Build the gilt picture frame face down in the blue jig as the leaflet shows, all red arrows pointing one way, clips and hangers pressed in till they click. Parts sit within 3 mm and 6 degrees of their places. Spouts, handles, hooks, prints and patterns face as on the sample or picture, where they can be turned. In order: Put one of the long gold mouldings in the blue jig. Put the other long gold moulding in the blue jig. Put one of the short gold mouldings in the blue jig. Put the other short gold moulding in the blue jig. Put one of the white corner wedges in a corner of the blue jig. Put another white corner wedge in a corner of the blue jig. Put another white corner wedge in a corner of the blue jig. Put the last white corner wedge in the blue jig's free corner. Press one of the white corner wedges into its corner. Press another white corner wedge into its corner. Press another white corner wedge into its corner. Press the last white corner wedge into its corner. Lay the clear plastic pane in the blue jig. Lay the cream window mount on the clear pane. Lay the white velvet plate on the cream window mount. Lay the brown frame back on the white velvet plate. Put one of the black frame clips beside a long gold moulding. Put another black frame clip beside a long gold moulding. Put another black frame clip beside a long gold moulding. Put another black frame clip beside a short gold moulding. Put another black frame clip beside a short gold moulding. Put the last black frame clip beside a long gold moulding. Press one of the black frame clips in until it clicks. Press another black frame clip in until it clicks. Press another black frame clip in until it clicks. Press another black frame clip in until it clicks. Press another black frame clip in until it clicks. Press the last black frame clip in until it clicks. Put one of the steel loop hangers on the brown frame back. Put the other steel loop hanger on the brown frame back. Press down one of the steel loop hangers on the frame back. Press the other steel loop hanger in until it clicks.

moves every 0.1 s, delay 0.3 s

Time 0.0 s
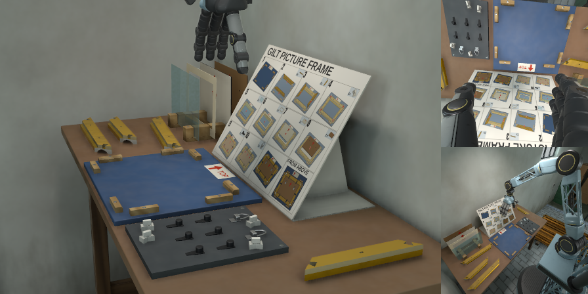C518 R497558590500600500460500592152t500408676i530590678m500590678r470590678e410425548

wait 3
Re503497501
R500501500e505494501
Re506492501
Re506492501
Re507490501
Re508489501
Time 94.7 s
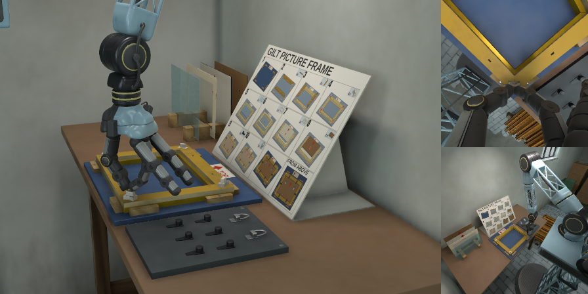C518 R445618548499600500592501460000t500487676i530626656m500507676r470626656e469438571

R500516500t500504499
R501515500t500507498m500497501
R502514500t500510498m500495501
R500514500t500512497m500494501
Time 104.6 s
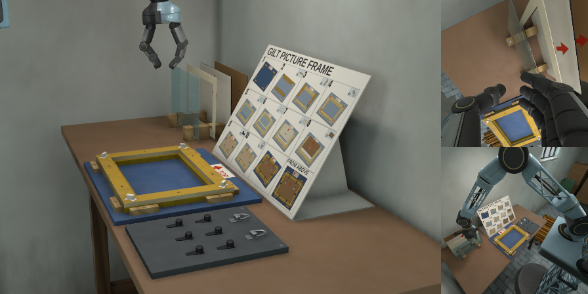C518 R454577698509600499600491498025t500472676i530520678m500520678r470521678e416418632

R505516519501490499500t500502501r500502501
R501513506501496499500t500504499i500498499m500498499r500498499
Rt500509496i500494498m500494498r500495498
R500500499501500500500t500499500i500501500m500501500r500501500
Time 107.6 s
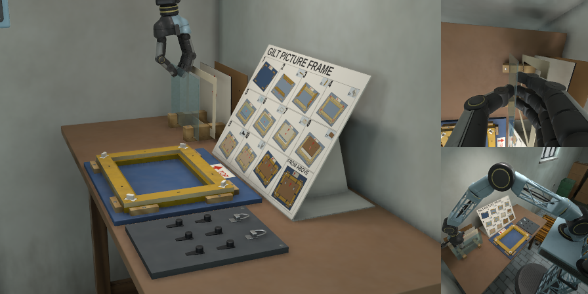C518 R459589722510599504592489537000t500489675i530509677m500509678r470509678e422439641

R497473476499500502500
R495481459498500503500e508470473
R493491444498500504500
R492499436497500505500
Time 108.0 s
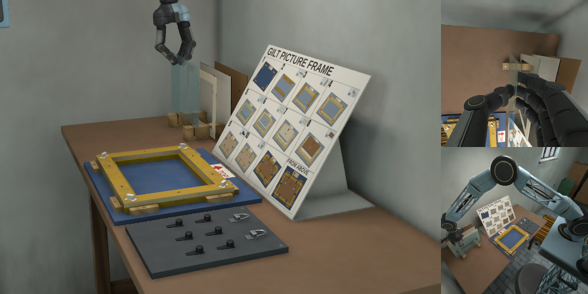C518 R458579720510599504592489537000t500489675i530509677m500509678r470509678e421431637

R491501435497500505500
R491502435497500505500
R491503435497500506500
R492502435496501506500
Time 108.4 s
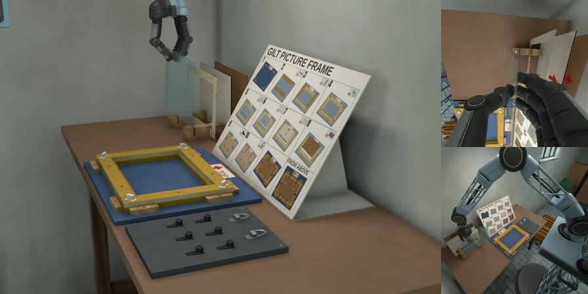C518 R456574700505600502593494537000t500489675i530509677m500509678r470509678e425419626

R492502435496500505500
R491502435497500505500
R491502436497500505500e514488466
R492502435497500505500
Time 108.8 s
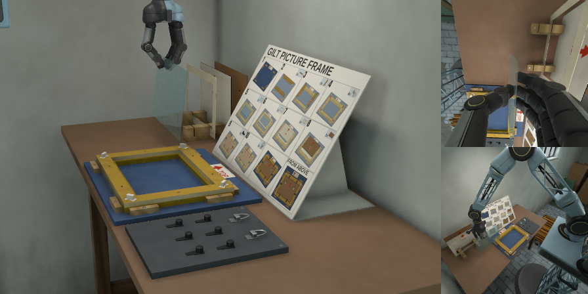C518 R452575674498600499593502537000t500489675i530509677m500509678r470509678e429410613

R492502435497500505500
R490502436496500505500
R491501437496500505500
R492502438497500505500
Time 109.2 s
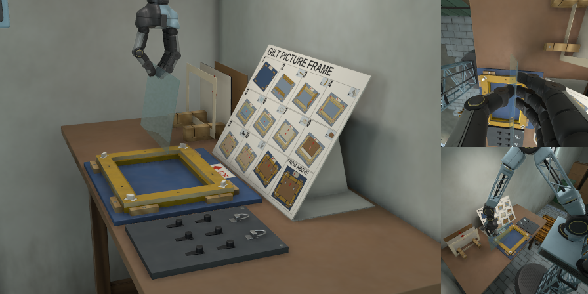C518 R449576647492600496593509537000t500489675i530509677m500509678r470509678e433404600

R493504441497500505500
R494507456498500504500
R495509473498500502500
R497507489
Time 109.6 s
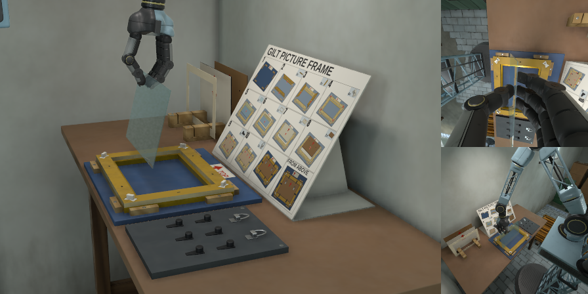C518 R445577621486599493592516536000t500489675i530509677m500509678r470509678e437401587

R499503497i500492497
hold
hold
R499505501498500501500
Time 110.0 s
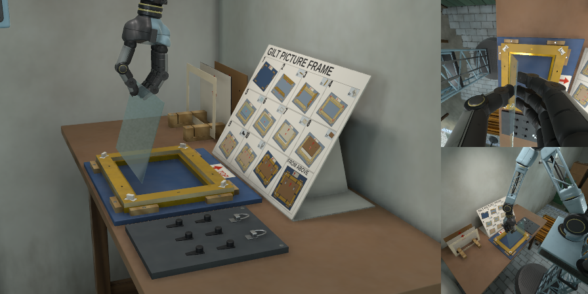C518 R443580608482598491591520536000t500489675i530509677m500509678r470509678e441401581

R497510502497500501500
R497514502497500501500
R498513501498500501500
R498511500
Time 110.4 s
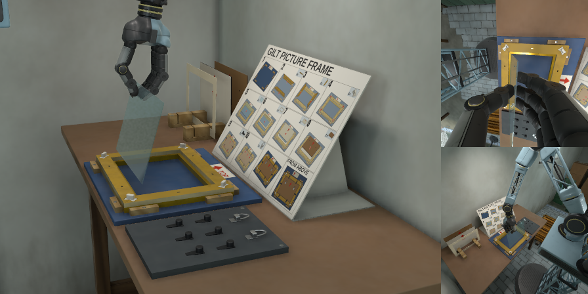C518 R443580608482598490591520536000t500489675i530509677m500509678r470509678e441402583

R499509500
R499505503
R498502505
R499500502501500500500
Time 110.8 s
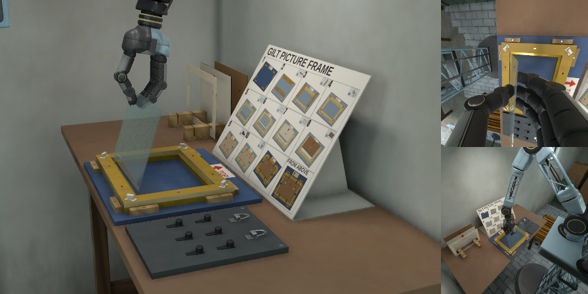C518 R442586608480597487591523535000t500489675i530509677m500509678r470509678e444407587

R501500497502500500500
R501500494502501501500
R500500495502501501500
R497500495
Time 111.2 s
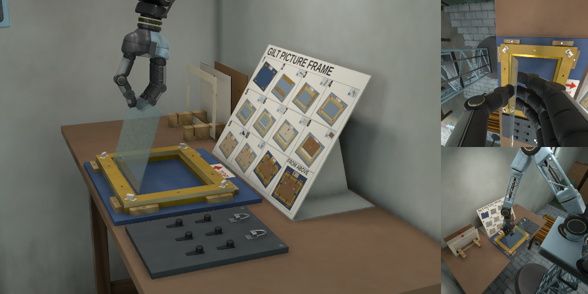C518 R441587610480597487591523535000t500489675i530509677m500509678r470509678e444408589

R494500496
R495501497
R498502499
R500502500
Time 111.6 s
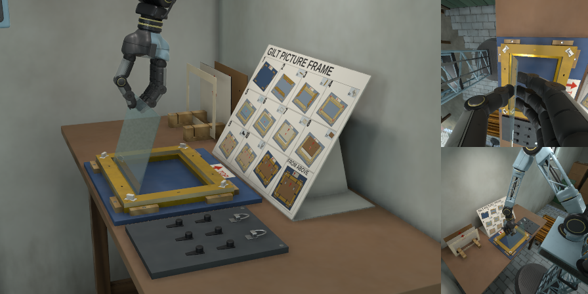C518 R441588608480597490591523535000t500489675i530509677m500509678r470509678e446408585

R500501500
hold
hold
R500500499500500500500t500510496i500496499m500494498r500494498
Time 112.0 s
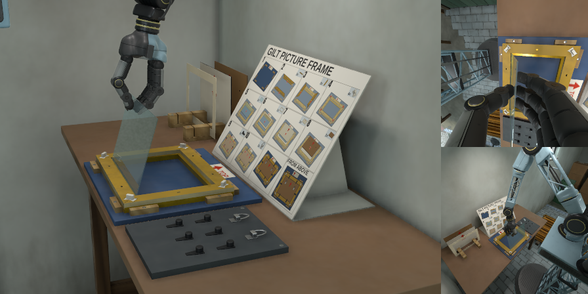C518 R440588607479597490591523535000t500489675i530509677m500509678r470509678e446409585

R499501499501499499500t500501500i500499500m500499500r500499500
R499502499t500499500i500501500m500501500r500501500
R499504500501500498500
R500506500t500500499i500501499m500501499r500501499
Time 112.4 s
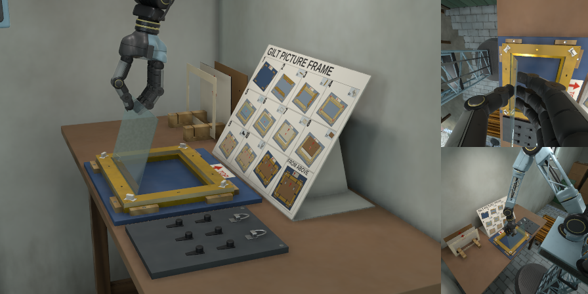C518 R440588607480597491591522536000t500489675i530509678m500509678r470509678e446409585

R501508501501500498500t500499500i500501500m500501500r500501500
R505510501501500497500t500495500i500505500m500505500r500506500
R508512503t500489500i500510500m500510500r500510500
R511513505501500498500t500487500i500512500m500512500r500512500
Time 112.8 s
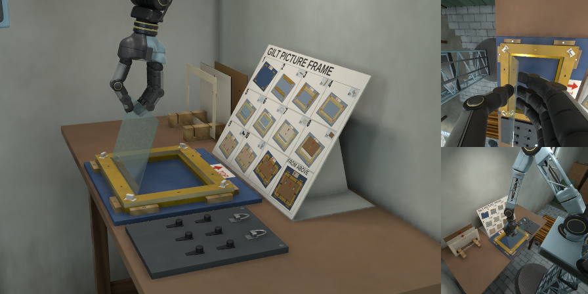C518 R440590607482598492591520536000t500487675i530511677m500511678r470511678e445409587

R513514505501500497500t500487500i500512500m500512500r500511500
R514515505501500497500t500488500i500511500m500511500r500511500
R513516505501500498500t500489500i500511500m500511500r500511500
R514517505501500498500t500488500i500511500m500511500r500511500
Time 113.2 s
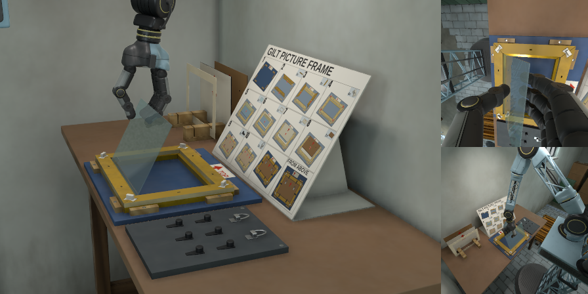C518 R444595608485599494592516536021t500477676i530521678m500521678r470521678e447413590

R514517504501500497500t500488500i500511500m500511500r500511500
R512518505t500488500i500511500m500511500r500511500
R510518505501500498500t500488500i500512500m500511500r500511500
R510520503t500488500i500512500m500512500r500511500
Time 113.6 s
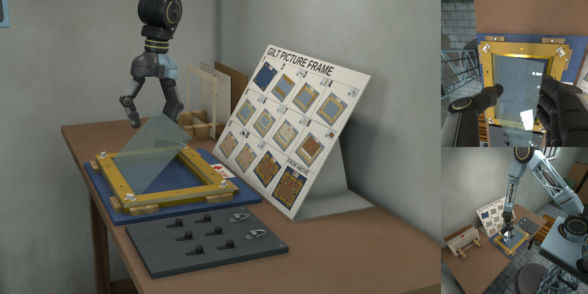C518 R450602610488599495592513537048t500463676i530535678m500535678r470535678e450418594

R510520503t500488500i500512500m500512500r500511500
R509520503t500491500r500509500
R508519503t500494500m500505500r500507500
R506517502r500505500
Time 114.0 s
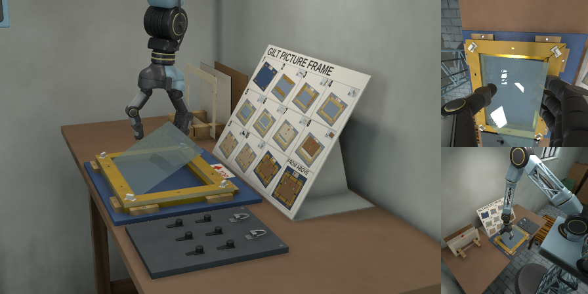C518 R454610612490599496592511537076t500450676i530549678m500549678r470548678e453426598

R504514502r500501500
R503512502r500499500
R502510501
R503506501
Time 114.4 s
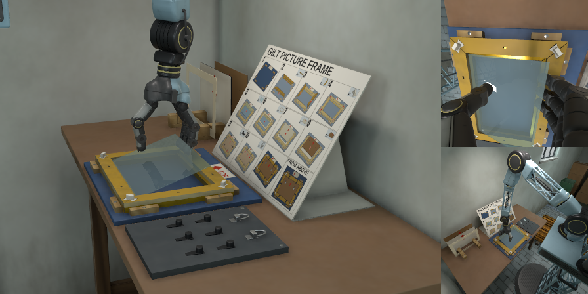C518 R457618613490599496592511537089t500443676i530555678m500555678r470557678e456433600

R504502501
R504500501e504501494
R504500502e504501494
R505501502e503502496
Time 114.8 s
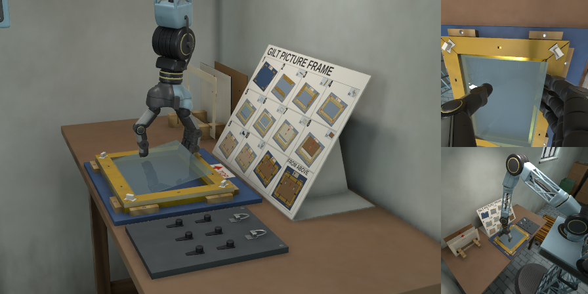C518 R458621614490599496592511537090t500443676i530555678m500556678r470556678e457437601

R506502502e502503498
R506503502e502503498
R507502502i500504501m500504500r500504500e502503498
R506502502i500506501m500506500r500506500e502503498
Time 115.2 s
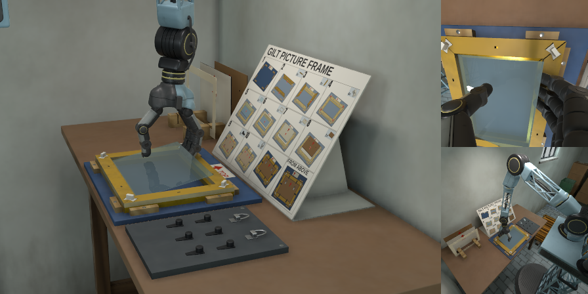C518 R460621615490599496592511537087t500443676i530553678m500553678r470553678e459438599

Ri500508501m500508500r500508500e502503499
Rr500505500
Ri500507500m500504500r500504500
R500501500t500502500i500501500m500499500r500499500
